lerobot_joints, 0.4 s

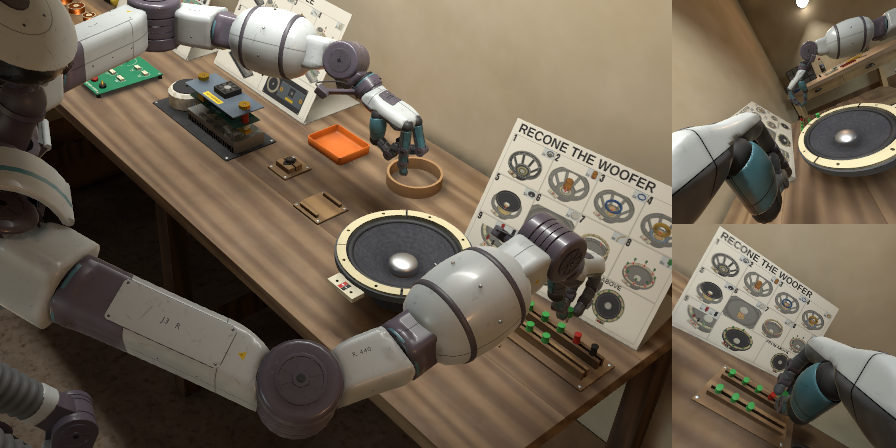R joints 97 40 -54 65 68 -62 -4, 980 -326 134, 6 3 -100, 93 36 7, 3, tips 22 48 153, 34 67 154, 9 74 155. L joints 112 49 -86 91 110 -36 -23, 841 118 169, 12 -32 -94, -57 75 -33, 0, tips 29 -54 100, 26 -59 153, 8 -55 93. Torso joints 425. Base. Camera 215 -1285 1172, 26 75 -60, 95 -30 3
{"right_j1.pos": 97.1, "right_j2.pos": 39.8, "right_j3.pos": -53.7, "right_j4.pos": 65.4, "right_j5.pos": 68.4, "right_j6.pos": -61.6, "right_j7.pos": -4.0, "right_grip.pos": 2, "right_thumb_x.pos": 21.9, "right_thumb_y.pos": 47.6, "right_thumb_z.pos": 152.6, "right_index_x.pos": 33.6, "right_index_y.pos": 67.4, "right_index_z.pos": 154.0, "right_middle_x.pos": 9.3, "right_middle_y.pos": 74.2, "right_middle_z.pos": 154.6, "left_j1.pos": 111.6, "left_j2.pos": 49.5, "left_j3.pos": -86.1, "left_j4.pos": 90.9, "left_j5.pos": 110.1, "left_j6.pos": -36.2, "left_j7.pos": -23.2, "left_grip.pos": 0, "left_thumb_x.pos": 29.2, "left_thumb_y.pos": -53.9, "left_thumb_z.pos": 100.0, "left_index_x.pos": 25.9, "left_index_y.pos": -59.3, "left_index_z.pos": 153.4, "left_middle_x.pos": 8.2, "left_middle_y.pos": -54.6, "left_middle_z.pos": 93.2, "t1.pos": 424.6, "forward.pos": 0.0, "left.pos": 0.0, "turn_left.pos": 0.0}

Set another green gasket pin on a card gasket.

{"right_j1.pos": 99.6, "right_j2.pos": 38.3, "right_j3.pos": -53.4, "right_j4.pos": 70.3, "right_j5.pos": 71.3, "right_j6.pos": -67.0, "right_j7.pos": -6.2, "right_grip.pos": 0, "right_thumb_x.pos": 21.9, "right_thumb_y.pos": 53.8, "right_thumb_z.pos": 150.9, "right_index_x.pos": 32.6, "right_index_y.pos": 64.7, "right_index_z.pos": 152.9, "right_middle_x.pos": 9.1, "right_middle_y.pos": 69.2, "right_middle_z.pos": 152.5, "left_j1.pos": 111.5, "left_j2.pos": 49.7, "left_j3.pos": -85.9, "left_j4.pos": 90.7, "left_j5.pos": 110.5, "left_j6.pos": -36.6, "left_j7.pos": -23.7, "left_grip.pos": 0, "left_thumb_x.pos": 29.8, "left_thumb_y.pos": -55.0, "left_thumb_z.pos": 100.1, "left_index_x.pos": 25.2, "left_index_y.pos": -60.5, "left_index_z.pos": 153.5, "left_middle_x.pos": 8.2, "left_middle_y.pos": -54.5, "left_middle_z.pos": 93.5, "t1.pos": 424.0, "forward.pos": 0.0, "left.pos": 0.1, "turn_left.pos": 0.0}
